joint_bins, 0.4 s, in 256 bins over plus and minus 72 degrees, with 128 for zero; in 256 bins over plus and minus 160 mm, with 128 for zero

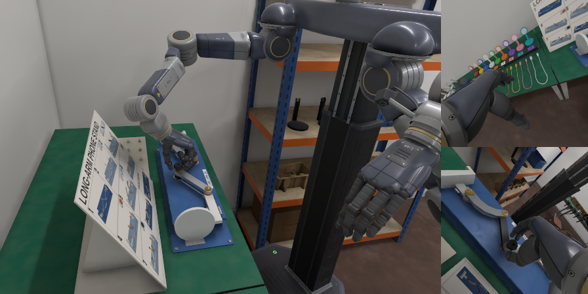R joints 20 84 -110 60 -64 100 34, 446 -154 97, 0 1 -100, -100 -6 0, 34, tips 15 22 124, 24 71 125, 7 71 125, -10 40 65, -21 39 60. L joints 91 49 -41 123 65 -110 -1, 338 398 279, 0 0 -100, -100 0 0, 96, tips 15 12 123, 21 -106 124, 4 -106 125, -13 -107 122, -28 -104 102. Torso joints 619. Base. Camera 781 629 613, -47 -75 -47, -87 50 6

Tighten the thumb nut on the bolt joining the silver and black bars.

119 131 122 135 113 132 99 52 128 133 128 128 121 128 128 122 128 128 128 128 128 128 128 128 128 128 128 128 128 128 255 128 128 128 128 128 128 128 128 128 128 128 128 128 128 128 128 128 128 128
